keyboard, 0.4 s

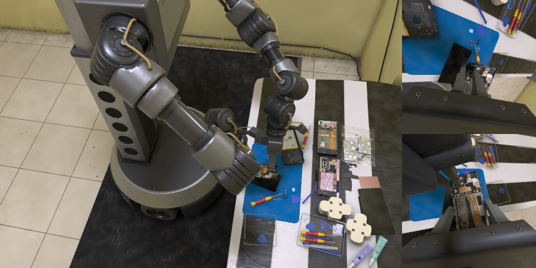R 95 1078 580, 48 79 -37, -15 -34 -93, 72. L 166 1084 596, -6 92 -38, -16 -39 -91, 17. Camera 1203, -6 83 55, 100 7 0

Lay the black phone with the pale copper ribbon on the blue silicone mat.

R> x10 L> r1 s2 i2
